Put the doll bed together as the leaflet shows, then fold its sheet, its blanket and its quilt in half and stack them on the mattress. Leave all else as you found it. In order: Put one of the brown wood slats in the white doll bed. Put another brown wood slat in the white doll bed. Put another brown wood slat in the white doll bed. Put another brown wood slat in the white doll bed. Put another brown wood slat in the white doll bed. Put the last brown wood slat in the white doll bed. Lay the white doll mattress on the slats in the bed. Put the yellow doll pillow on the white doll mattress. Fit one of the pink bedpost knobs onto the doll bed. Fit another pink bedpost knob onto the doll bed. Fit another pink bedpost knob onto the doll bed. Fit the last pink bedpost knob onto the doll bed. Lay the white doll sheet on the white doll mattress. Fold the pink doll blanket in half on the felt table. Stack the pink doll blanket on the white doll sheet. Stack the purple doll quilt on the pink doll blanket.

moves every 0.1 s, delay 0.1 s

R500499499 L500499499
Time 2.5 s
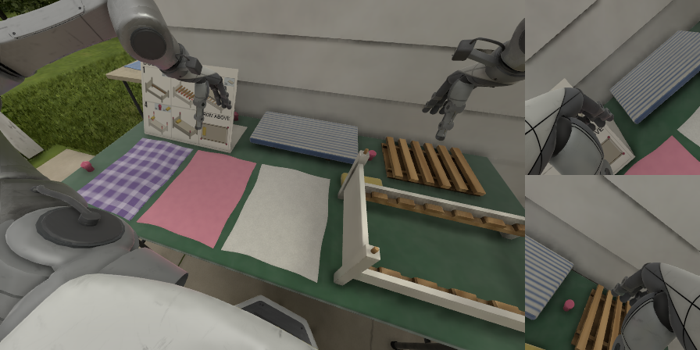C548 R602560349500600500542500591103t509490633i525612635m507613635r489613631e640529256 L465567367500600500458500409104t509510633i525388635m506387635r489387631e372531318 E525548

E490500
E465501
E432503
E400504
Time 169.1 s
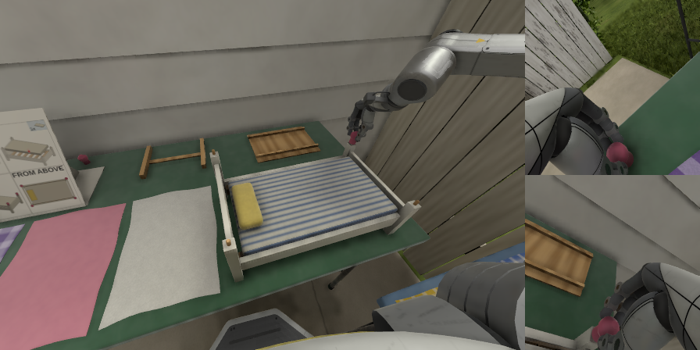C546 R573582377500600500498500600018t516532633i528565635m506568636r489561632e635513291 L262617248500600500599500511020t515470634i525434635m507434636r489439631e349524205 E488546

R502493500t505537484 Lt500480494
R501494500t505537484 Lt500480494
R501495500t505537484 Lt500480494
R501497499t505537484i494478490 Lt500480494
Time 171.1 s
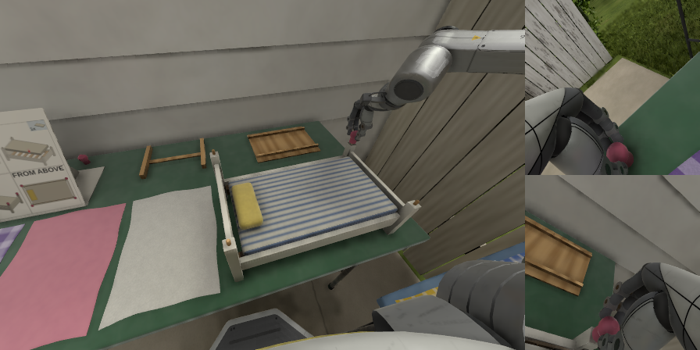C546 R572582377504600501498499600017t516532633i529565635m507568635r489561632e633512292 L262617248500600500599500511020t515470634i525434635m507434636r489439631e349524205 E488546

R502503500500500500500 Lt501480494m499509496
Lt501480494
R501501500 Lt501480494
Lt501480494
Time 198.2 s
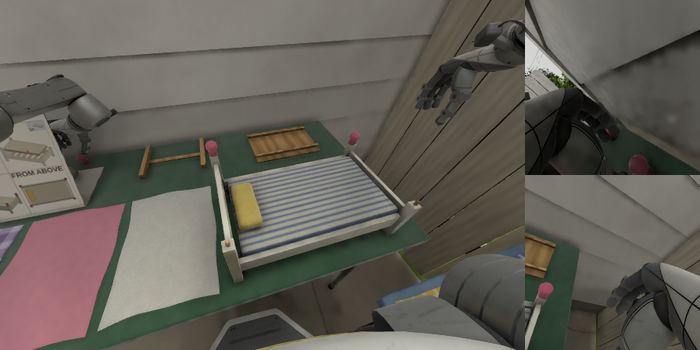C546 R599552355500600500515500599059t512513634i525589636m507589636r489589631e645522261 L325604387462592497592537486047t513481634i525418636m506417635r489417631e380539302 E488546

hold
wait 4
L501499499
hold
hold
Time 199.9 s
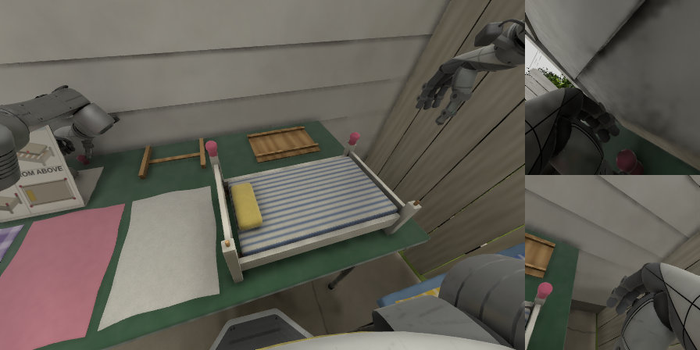C546 R600552355500600500515500599059t512513634i525589636m507589636r489589631e645522261 L323612388462592497592537486047t513481634i525418636m506417635r489417631e382545304 E488546

L498509499
L498508499
L499506498
L500503498
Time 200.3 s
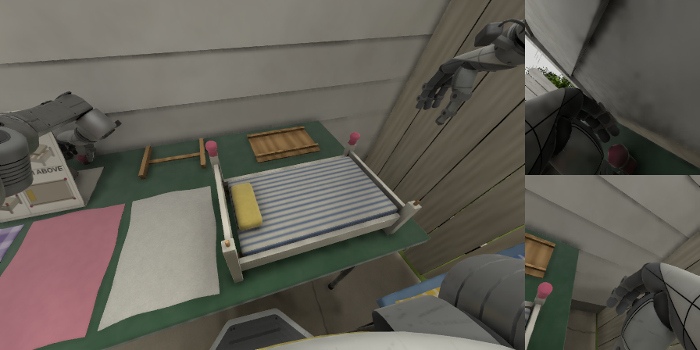C546 R600552355500600500515500599059t512513634i525589636m507589636r489589631e645522261 L322616388462592497592537486047t513481634i525418636m506417635r489417631e384549305 E488546

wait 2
Lt500498500i500502500m500502500r500502500
Lt501495500i500506500m500505500r500505500
Lt501495500m500505500r500505500
Lt501495500i500506500m500505500r500505500
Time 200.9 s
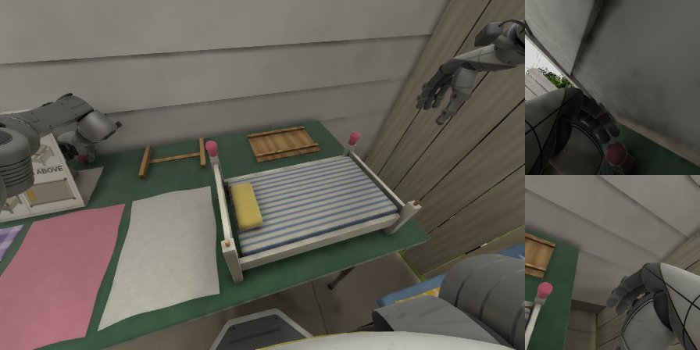C546 R600552355500600500515500599059t512513634i525589636m507589636r489589631e645522261 L322617388462592497592537486043t514479634i525420636m506419635r489419631e384549305 E488546

Lt501495500i500506500m500505500r500505500
Lt501496500i500506500m500505500r500505500
Lt501495500i500506500m500505500r500505500
Lt501495500i500506500m500505500r500505500
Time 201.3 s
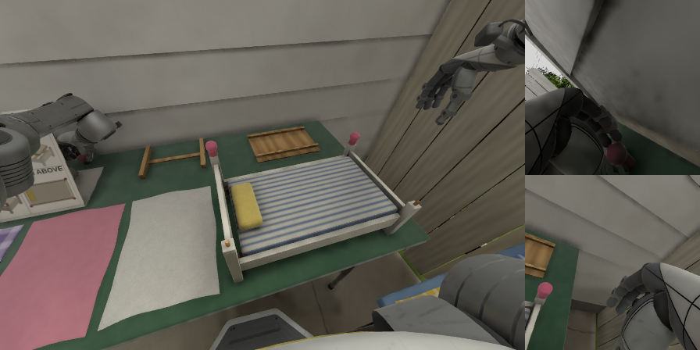C546 R600552355500600500515500599059t512513634i525589636m507589636r489589631e645522261 L322617388462592497592537486029t515472634i525428636m506426635r489426631e384549305 E488546

Lt501495500i500506500m500505500r500505500
Lt500498499i500502499m500501499r500506500
L500500499t501489497i499506498m500503499r500506500
Lt502479494i498511496m500505498
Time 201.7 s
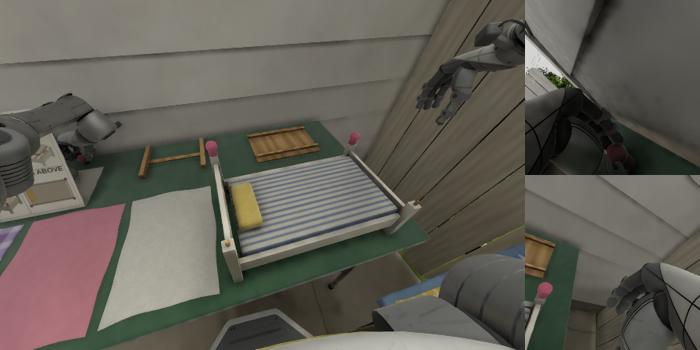C546 R600552355500600500515500599059t512513634i525589636m507589636r489589631e645522261 L322617388462592497592538486024t515471635i525432636m506430636r489431631e384549305 E488546

Lt503474491i498515495m500507497
Lt502475492m500508497
Lt502475492i498516495m500509497r500501500
Lt502476492
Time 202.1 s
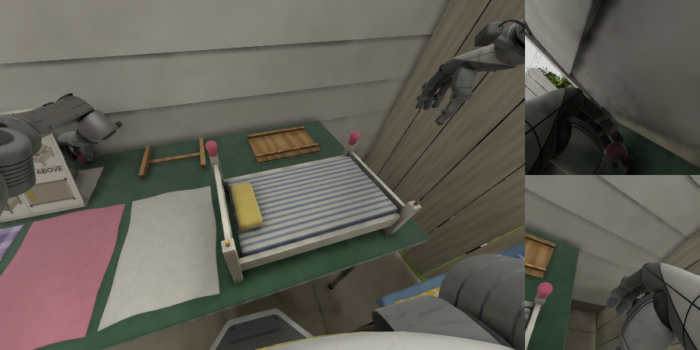C546 R600552355500600500515500599059t512513634i525589636m507589636r489589631e645522261 L322617388462592497592537486021t516468634i525432636m506429635r489436631e384550305 E488546

L500499498t502476491i497516494
L500498498t502476491
L501494498t502476491
L502490498t502476492
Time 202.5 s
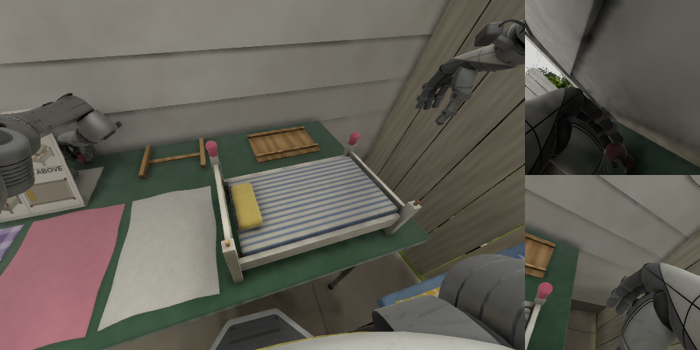C546 R600552355500600500515500599059t512513634i525589636m507589636r489589631e645522261 L322617388462592497592538486021t516468634i525432636m507430636r489437631e384550305 E488546

L503485498t502476492
L504481498t502476492
L506478498t502476492
L510477498t502476492
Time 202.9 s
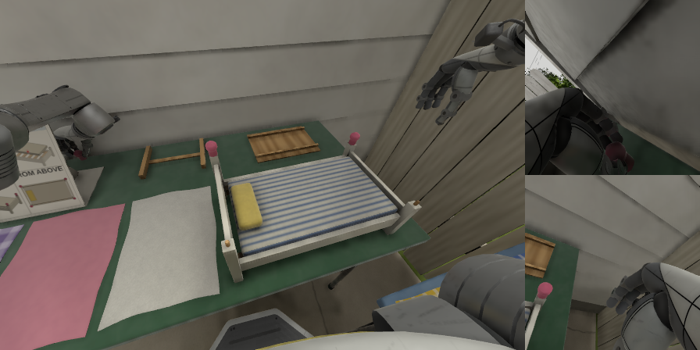C546 R600552355500600500515500599059t512513634i525589636m507589636r489589631e645522261 L324610388462592497592538486021t516468634i525432636m507430636r489437631e382545304 E488546

L516476498t502476492
L524475498t502476492
L530475497500501499500t502476492
L534475496500502499500t502476492
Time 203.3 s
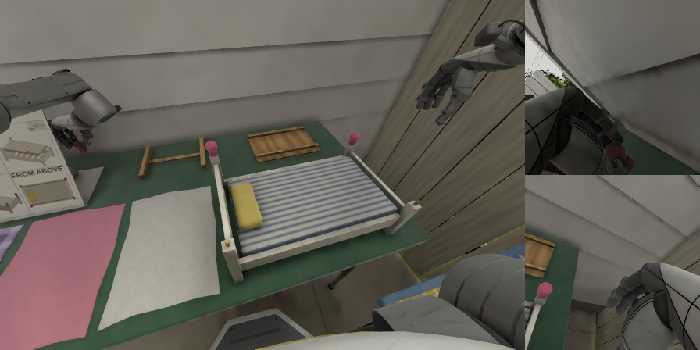C546 R600552355500600500515500599059t512513634i525589636m507589636r489589631e645522261 L332600387462592498592538486021t516468634i525432636m507430636r489437631e380536302 E488546

L537476495500503499500t502476492
L538477494499503498500t502476492
L539477494499504497500t501476492
L538477494500504498500t501476492
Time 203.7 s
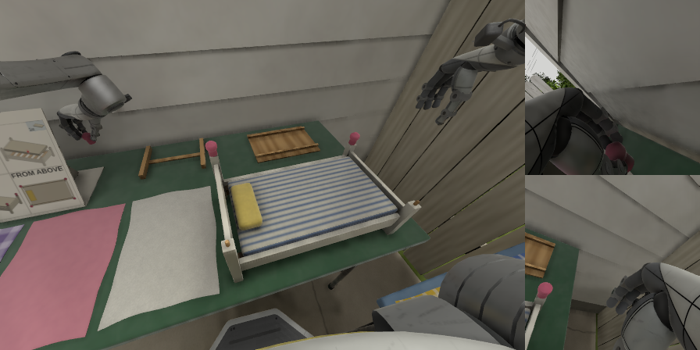C546 R600552355500600500515500599059t512513634i525589636m507589636r489589631e645522261 L349589386463593500591536481021t516468634i525432636m507430636r489437631e379525299 E488546

L538478494500505498500t501476492
L538478494499505498500t501476492
L538478493499505498500t501476492
L539478492499505498500t501476492
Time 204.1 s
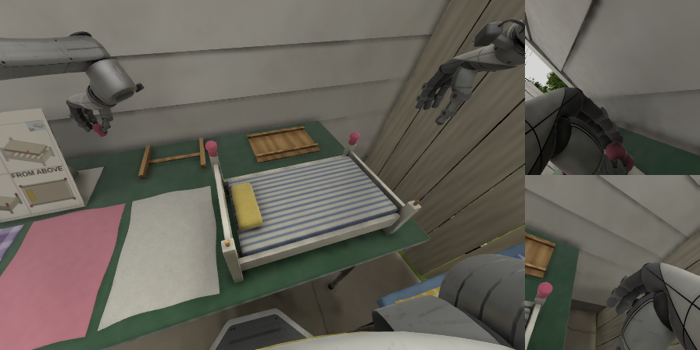C546 R599552355500600500515500599059t512513634i525589636m507589636r489589631e645522261 L366580384465594503590535474021t516468634i525432636m507430636r489437631e380517296 E488546

L539480491499507498500t501476492
L540482489499508498500t501476492
L539483488500509499500t501476492
L539483487500510500500t501476492
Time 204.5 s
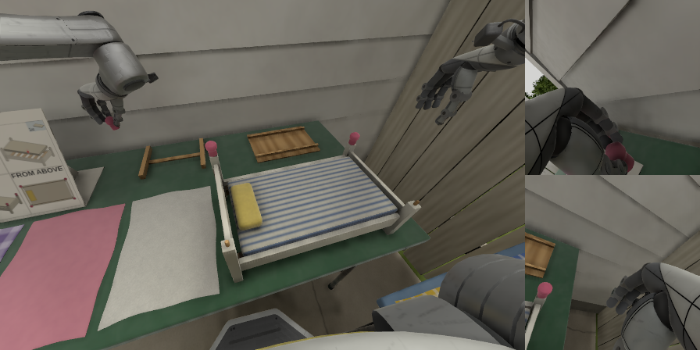C546 R599552355500600500515500599059t512513634i525589636m507589636r489589631e645522261 L383571380467594506587533464021t516468634i525432636m507430635r489437631e381509294 E488546

L540483486499511500500t501476492
L540483486499511499500t501476492m500509496
L539484486499511499500t501476492
L539484486499511499500t501476492
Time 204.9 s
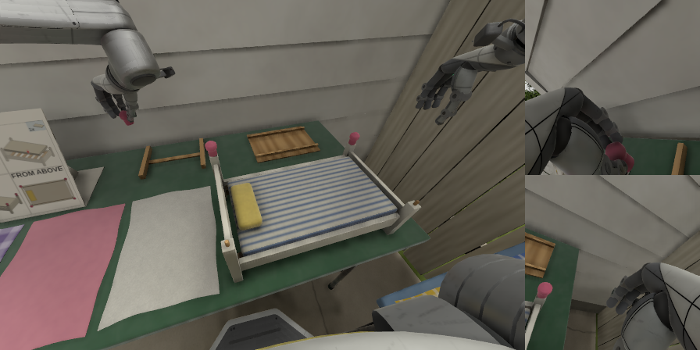C546 R599552355500600500515500599059t512513634i525589636m507589636r489589631e645522261 L400564375468594511580533450021t516468634i525433636m507430635r489437631e383503292 E488546

L539483486499511500500t501476492
L539484486499510500500t501476492
L540484486499510500500t501476492
L540485487499511500500t501476492
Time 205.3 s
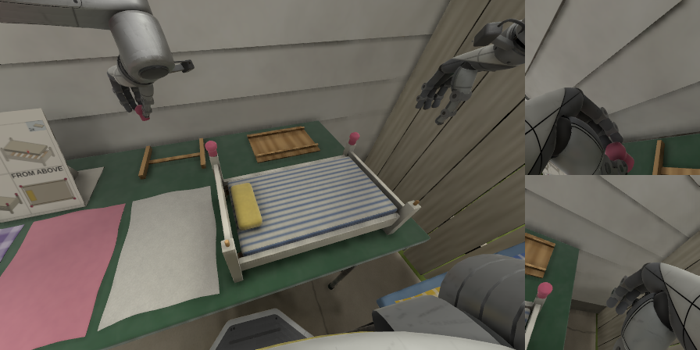C546 R599552355500600500515500599059t512513634i525589636m507589636r489589631e645522261 L418557369470594516571533438021t516468634i525433635m507430635r489437631e386497291 E488546

L540487487500512499500t501476492
L539490487500512499500t501476492i499515495
L540493488500513500500t500476492e515491504
L541496490499514500500t500476492i498515495e516492505
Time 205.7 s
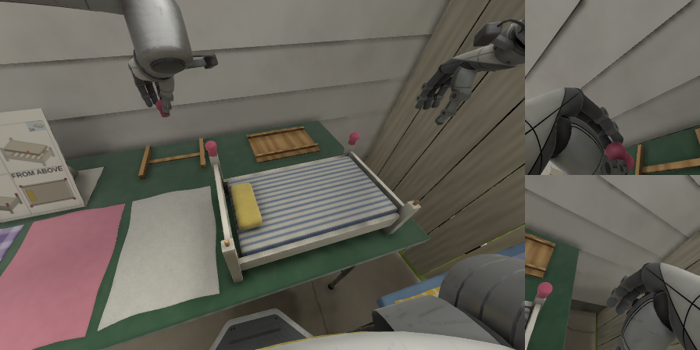C546 R599552355500600500515500599059t512513634i525589636m507589636r489589631e645522261 L436552364473594521558533426021t516468634i526433635m507430635r489437631e391493291 E488546

L543498490499515499500t500476492
L542499490500515499500t500476492
L541499490500515499500t500476492
L542499490500515500500t500476492
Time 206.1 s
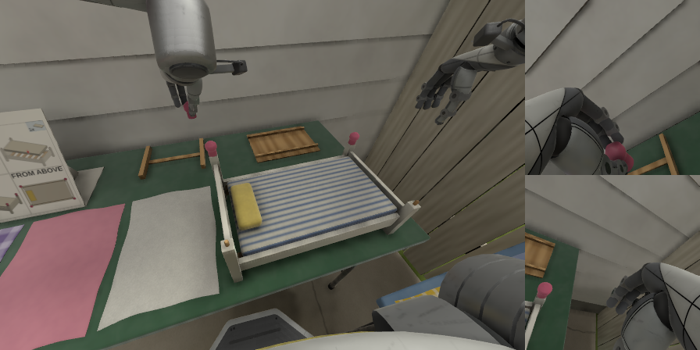C546 R599552355500600500515500599059t512513634i525589636m507589636r489589631e645522261 L455552361478594526540533414020t516468634i526433635m507430635r489437631e398490293 E488546

L542499490500515500500t501476492m499509497
L542499490500515499500t501476492
L542500490500515499500t501476492
L541501491500514499500t500476492
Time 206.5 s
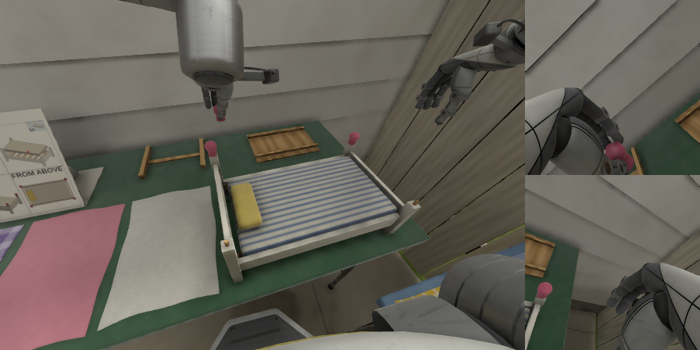C546 R599552355500600500515500599059t512513634i525589636m507589636r489589631e645522261 L475552357484594530520533408020t516468634i526433635m506430635r489437631e405489297 E488546

L539503493500514499500t500476492
L538506495501514500500t500476492
L537509496501513500500t500476492
L536511497500512499500t500476492
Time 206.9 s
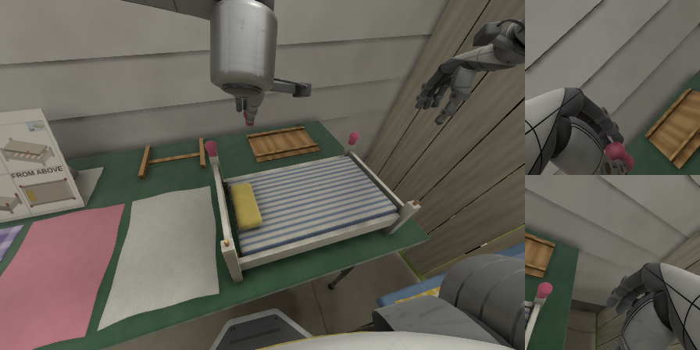C546 R599552355500600500515500599059t512513634i525589636m507589636r489589631e645522261 L491553355490594533502533406020t516468634i526433635m506430635r489437631e413489301 E488546

L535512498500512500500t500476492
L535511499500512500500t500476492
L535511498500512500500t500476492
L535512498501512500500t500476492
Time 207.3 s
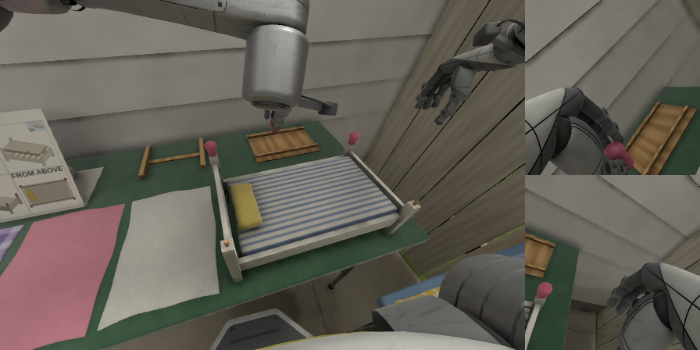C546 R599552355500600500515500599059t512513634i525589636m507589636r489589631e645522261 L509559354496594533483532407020t516468634i526433635m506430635r489437631e422493306 E488546

L535512499501512499500t500476492
L535512499500512499500t500476492
L534512499501512500500t500476492
L534511499501512500500t500476492
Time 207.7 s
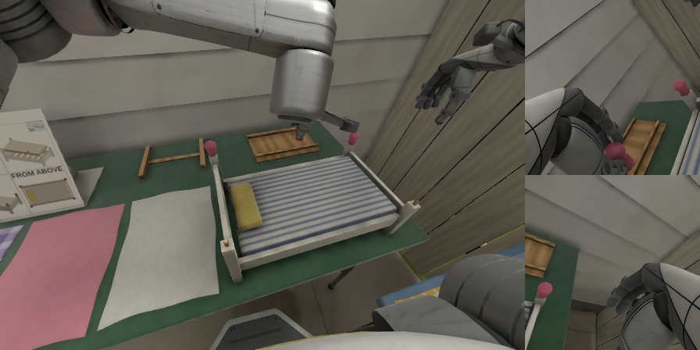C546 R599552355500600500515500599059t512513634i525589636m507589636r489589631e645522261 L523564354501594534468532411020t516468634i526433635m506430635r489437631e431498310 E488546

L533511499500511500500t500476492
L529510499500510499500t500476492
L522507499501507499500t500476492
L514504499501505499500t500476492
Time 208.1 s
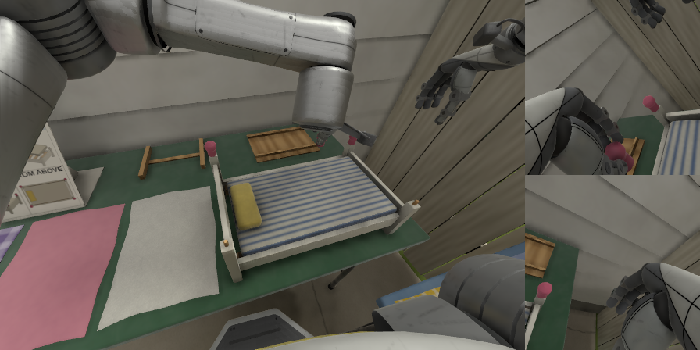C546 R599552355500600500515500599059t512513634i525589636m507589636r489589631e645522261 L540570354506594534452532418020t516468634i526433635m506430635r489437631e440503313 E488546

L506501499t500476492
Lt500476492
L499499499t500476492
Lt500476492
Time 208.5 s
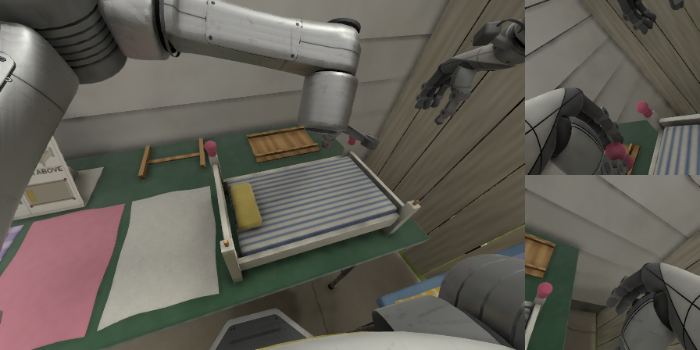C546 R599552355500600500515500599059t512513634i525589636m507589636r489589631e645522261 L543571354507594534450533420020t516468634i526433635m506430635r489437631e442505314 E488546

Lt500476492 B500500499
Lt500476492 B496499490
Lt499476492 B488498475
Lt499476492 B480496459
Lt499476492 B474495446
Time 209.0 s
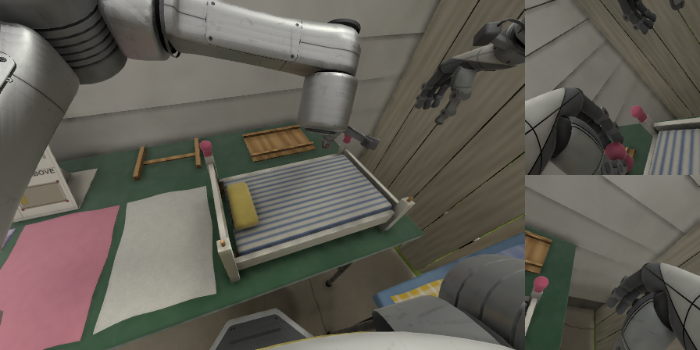C546 R599552354501600499515500599059t512513634i525589636m507589636r489589631e646521260 L543571354508594534450533420020t516468634i526433635m506430635r489437631e443504312 E488546

Lt499476492 B471495438
Lt499476492 B470495437
L496499500500500500500t499476492 B473496443
Lt499476492 B478497453
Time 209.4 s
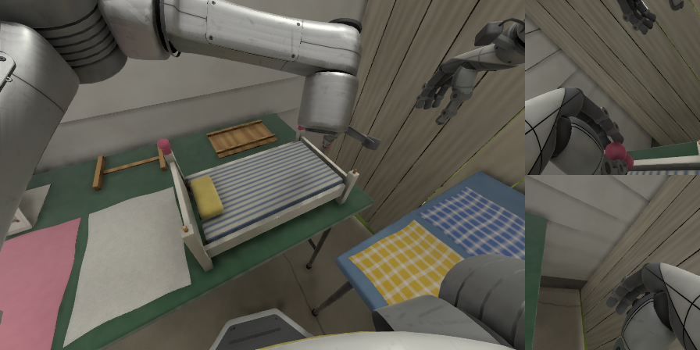C546 R599552355500600500515500599059t512513634i525589636m507589636r489589631e646522256 L543571354507594534450533420020t516468634i526433635m506430635r489437631e445504314 E488546

L497500501t499476492 B485497467
Lt499476492 B493498484
Lt499476492
Lt499476492
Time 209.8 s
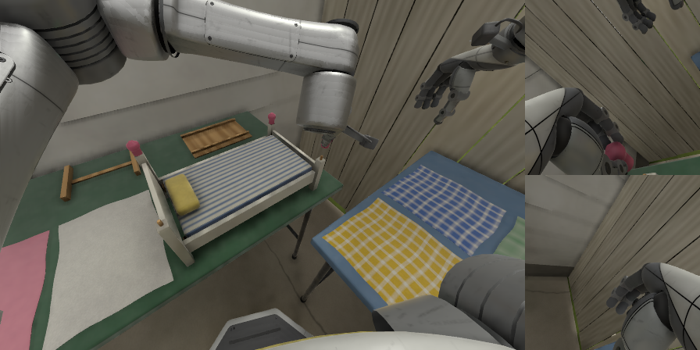C546 R599551355500600500515500599059t512513634i525589636m507589636r489589631e644521262 L542571355507594534450533420020t516468634i526433635m506430635r489437631e442505315 E488546

Lt499476492
Lt499476492
Lt499476492
Lt499476492
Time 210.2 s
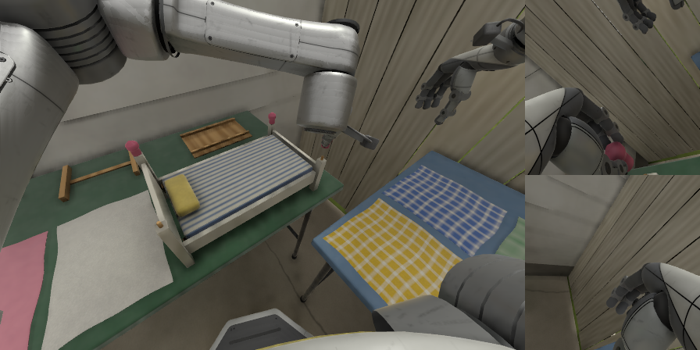C546 R599552355500600500515500599059t512513634i525589636m507589636r489589631e645522261 L542571354507594534450533420020t516468634i526433635m506430635r489437631e442505314 E488546

Lt499476492
Lt499476492i497515495
Lt499476492
Lt499476492
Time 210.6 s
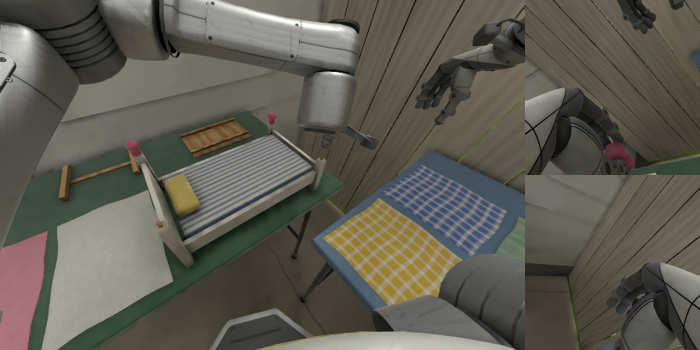C546 R599552355500600500515500599059t512513634i525589636m507589636r489589631e645522261 L542571354507594534450533420020t516468634i525433636m506430635r489437631e442505314 E488546

L499500499t499476492
L499502500501500499500t499476492
L500505500502500499500t498476492
L500506500502500499500t498476492
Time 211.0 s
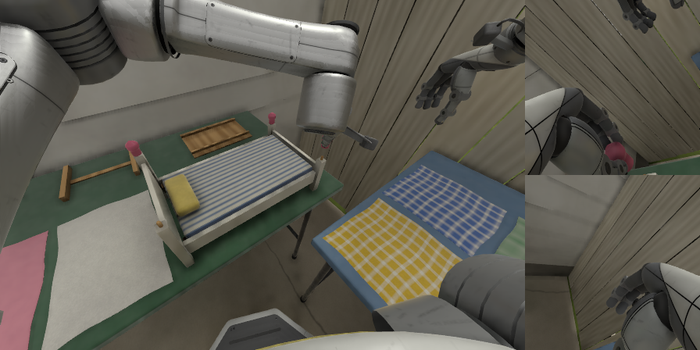C546 R599552355500600500515500599059t512513634i525589636m507589636r489589631e645522261 L542571354508594534450534420021t516468634i525433636m506430635r489437631e442505314 E488546

L499507499t498476492
L499508498t498476492
L499509499t498476492
L499509499t498476492
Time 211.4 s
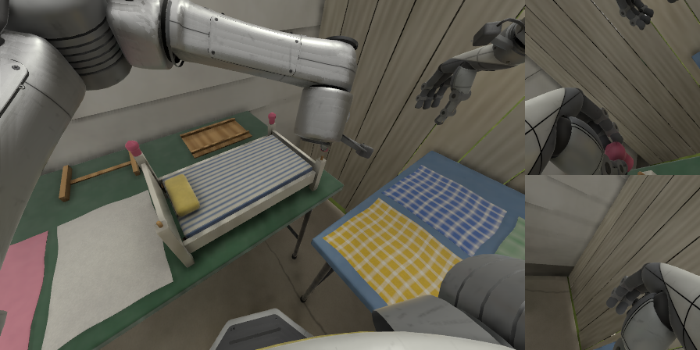C546 R599552355500600500515500599059t512513634i525589636m507589636r489589631e645522261 L543575355509593536450535421021t516468634i525433636m506430635r489437631e443507315 E488546

L499507499t498476492
L499505499t498476492m501509497
L499503499t498476492
Lt498476492
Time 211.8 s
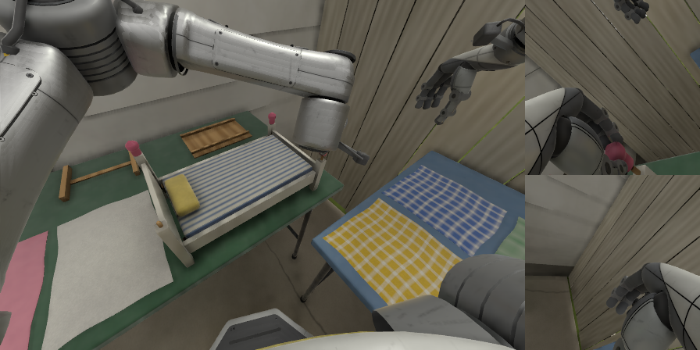C546 R599552355500600500515500599059t512513634i525589636m507589636r489589631e645522261 L543578355509593536450535421021t516468634i525433636m506430635r489437631e443509316 E488546

Lt498476492
Lt498476492
Lt498476492
Lt497476492
L500500499t497476492
L500501499t497476492
L500502498t497476492
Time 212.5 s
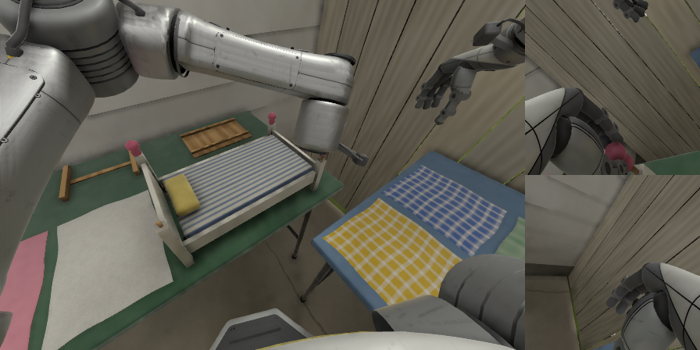C546 R599552355500600500515500599059t512513634i525589636m507589636r489589631e645522261 L543579355509593536450535421021t516468634i525433636m507430635r489437631e443510316 E488546

L499502498t497476492
L499502499t497476492
L499503499t497476492
L499504499t497477492
